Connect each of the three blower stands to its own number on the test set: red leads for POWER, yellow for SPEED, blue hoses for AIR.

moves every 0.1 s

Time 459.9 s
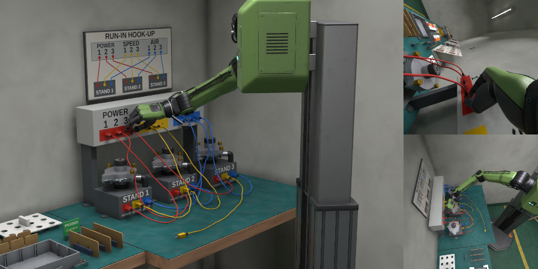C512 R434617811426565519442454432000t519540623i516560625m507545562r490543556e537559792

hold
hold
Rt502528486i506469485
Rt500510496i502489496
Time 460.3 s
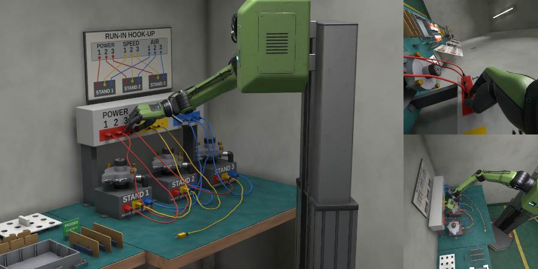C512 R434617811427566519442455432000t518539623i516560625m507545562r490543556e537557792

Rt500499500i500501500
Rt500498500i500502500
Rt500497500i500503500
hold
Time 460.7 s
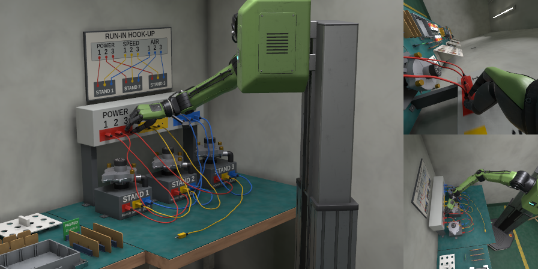C512 R435617811427566519442455432003t518536623i515564625m507545563r490543556e538558792

hold
Rt500497500m500499502r500499502
Rt499496501i500499500m500501504r500499505
R503497499499497500500t498496501m500500505r500497506
R507494498498494501500t498497501m500497505r500498506
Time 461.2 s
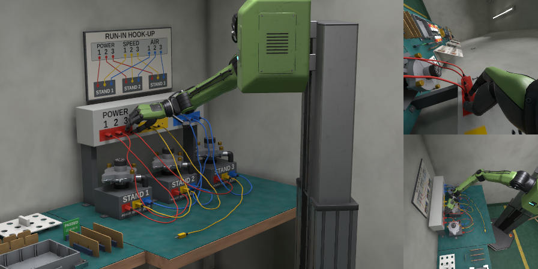C512 R435616811427566518443455432008t517532624i515564625m507545566r490541560e538557792

R512491497496491501500m499498506r500499505
R517488493494488501500t499498500m499501504
R523486485491484501500t499499500m500501504r500500502
R528486476487481500500
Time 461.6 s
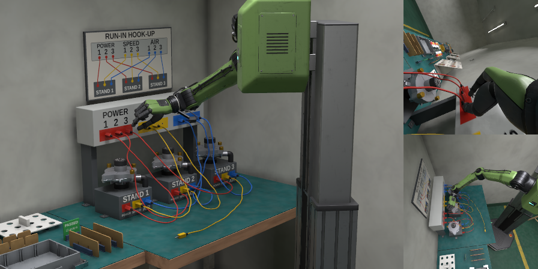C512 R442611807424565498457447427010t516530624i516564625m506544572r490540565e538553794

R531489470482482497500
R530493467479485494500m500500501
R528497465477488491500
R526499464477490488500
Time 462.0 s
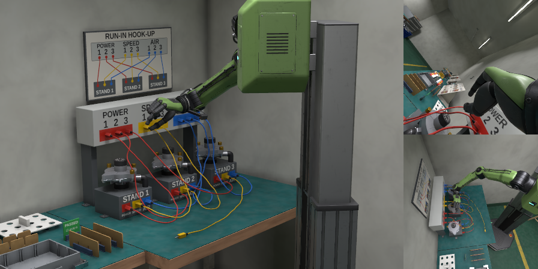C512 R456608792434565462467430437009t515529624i516564625m507544574r490540566e540553794

R525502464478491485500
R525505463479493483500
R524510462481495481500
R524513461483497479500
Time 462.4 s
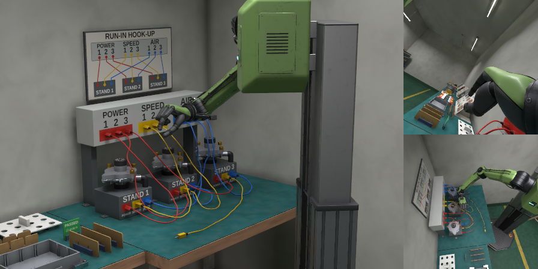C512 R466610777453563438456422454009t515529624i516564625m507544574r490540566e545554793

R522518461485501477500
R521521462487505477500
R519525464490508477500
R517527466493511476500
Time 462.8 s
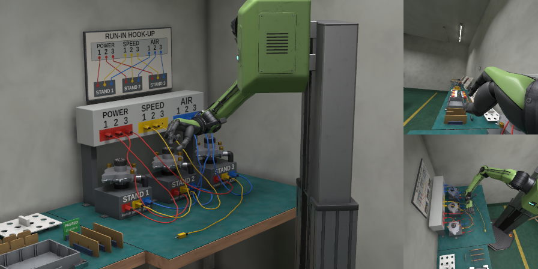C512 R478620758474561425426437475009t515529624i516564625m507544574r490540566e554556791

R515529469495514477500
R513529473496517479500
R512530475498519481500
R511530478499520482500
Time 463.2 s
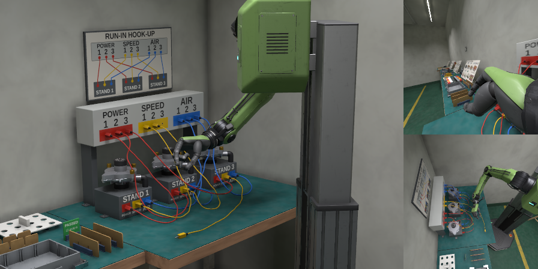C512 R484633745476564427407464500009t515529624i516564625m507544574r490540566e566560785

R511530480499522483500
R510531481499523485500
R511532481498524486500
R510536480497523488500
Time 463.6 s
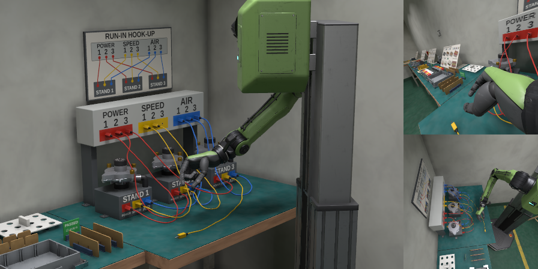C512 R488645738469569434406485529009t515529624i516564625m507544574r490540566e580569770

R510542479497522490500
R509546478497519491500
R506543482499512494500
R504537488501506497500
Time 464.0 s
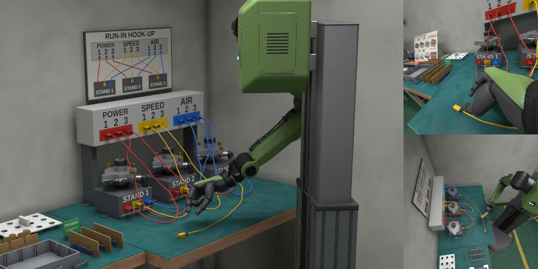C512 R493667728459571443419501559009t515529624i516564625m507544574r490540566e585584746

R502527494
R501518498501501499500
R501509499
hold
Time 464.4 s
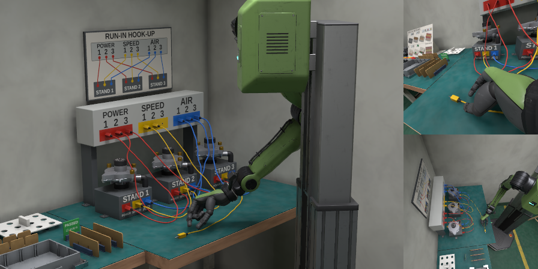C512 R493675726458572445421501561009t515529624i516564625m507544574r490540566e582588740

hold
hold
R500500501500500500500
R500500500
R497500498
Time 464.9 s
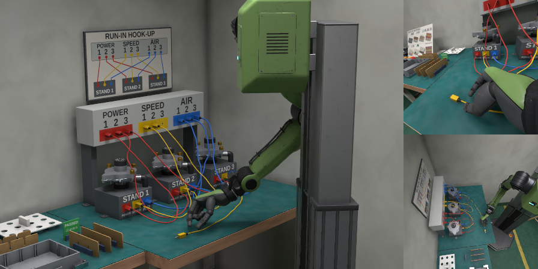C512 R493675726459573445421501561009t515529624i516564625m507544574r490540566e582588740

R494500495501500500500
R490501491502500499500
R487502488503500498500
R485505487503500498500
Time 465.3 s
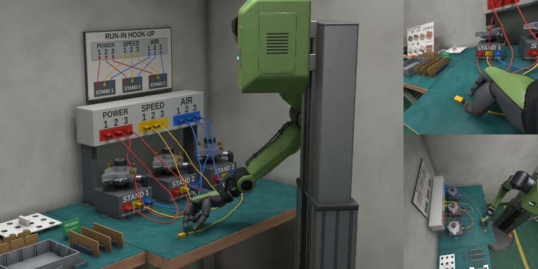C512 R489676723460575447421500561009t515529624i516564625m507544574r490540566e581591736

R487507488502500499500
R491507492502500499500
R496506496
R498504499
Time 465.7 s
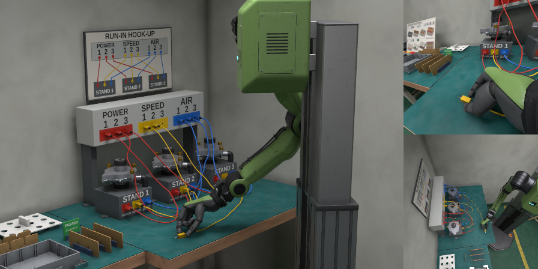C512 R485679719461577449420500561009t515529624i516564625m507544574r490540566e577594732

hold
hold
Rt499503500i500496500
Rt499504500i500495500
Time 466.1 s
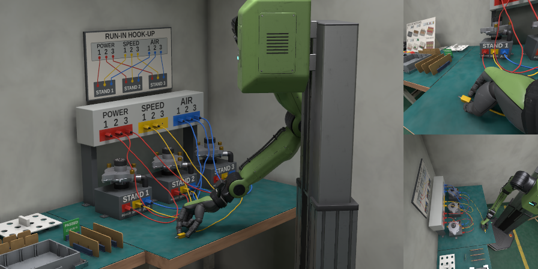C512 R485679719461576449421500561008t516530624i516562626m507544574r490540566e577594732

Rt499504500i500495500
Rt499504500i500495500
Rt499504500i501495500
Rt499501499i500498499
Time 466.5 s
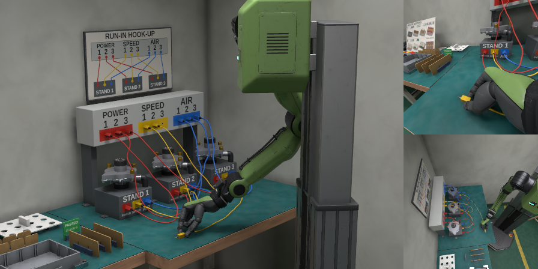C512 R485679719461576449421500561004t516532625i516558626m507544574r490540566e577594732

R500501499t500511496i502488495m500500499r500500499
Rt501522492i504479491m500500497r500500497
R500500500t502526490i505477489
Rt501517494i502484493m500500497r500500497
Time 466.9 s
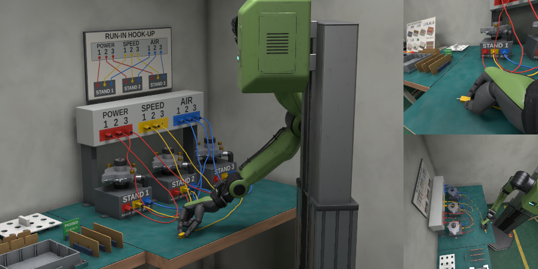C512 R485679719461576449421500561001t515534624i516556625m507544571r490540563e577594732

R500499500t501513496i500487495m500500497r500500497
R501495501t501511497i502489496m500500497
R501488502499500501500m500500497r500500497
R502479504499499501500t502512496m500500497
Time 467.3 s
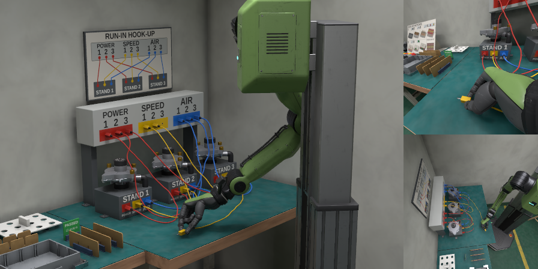C512 R485676720461576448420500561002t515534624i516557625m507544568r490540559e578593733

R501470507499499500500m500500497r500501497
R498462511497501497500
R495457516496503494500t502513496i502487495m500500497
R492456519496505491500t503516495i503484494r500501499
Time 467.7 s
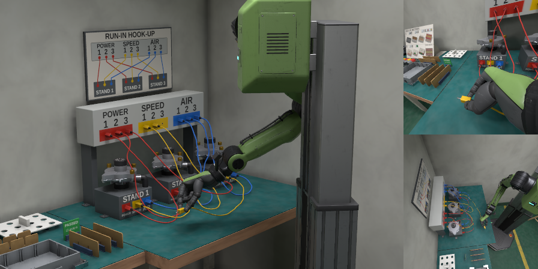C512 R484658725465576446422508562001t515534624i516557625m507544564r490541557e584586744

R489457520497507489500t503519493i503482492m500501498
R487460522499509489500t503521492i503479491r499501499
R486463522500510491500t503523490i504476489r499501499
R486467520502509494500t504526489i504474487
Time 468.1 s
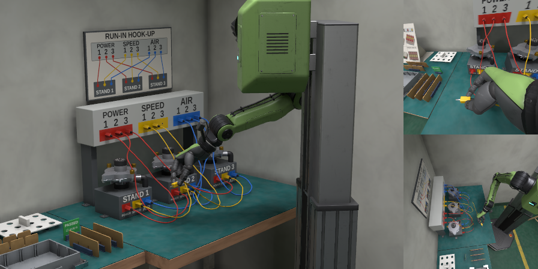C512 R479641735469580449433520572000t514536623i519557625m507545563r489543556e578576765

R488474518503507496500
R491482513502505498500t507525490
R493488508502502500500t506522491i504477489
R496494504t505520492i504480491
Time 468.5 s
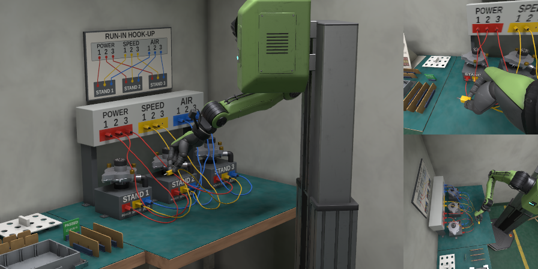C512 R476634740469583453438519576001t516535624i517557625m507545563r489543555e571570776

Rt503512496i502488495m500500499
Rt503511497i502489496
hold
Rt501511497
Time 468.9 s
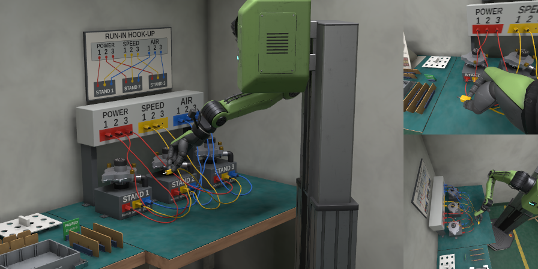C512 R475634741469583453438519576002t517534624i517557625m507545562r489543555e570570777

hold
R500501500
R500501501
hold
